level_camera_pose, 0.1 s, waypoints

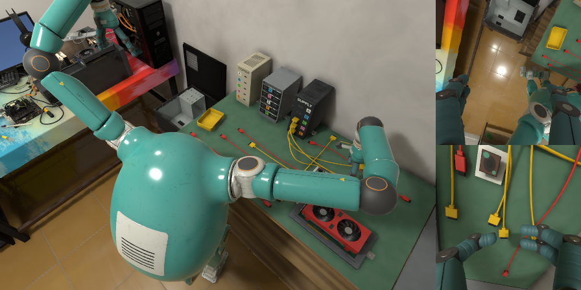R 496 860 536, 11 99 -5, 40 1 92, 34, tips 0 -26 129, 12 25 130, -12 25 130. L -401 501 867, 0 100 0, 91 0 -41, 126, tips 0 75 145, 12 -74 147, -12 -74 147. Base. Camera 1722, -3 79 62, 100 4 0
R624715384511599495540501592034t500500500i500500500m500500500 L400625467500600500591500459126t500500500i500500500m500500500 B500500500

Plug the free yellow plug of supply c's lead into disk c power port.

R633723378509599494556500583034m500501500
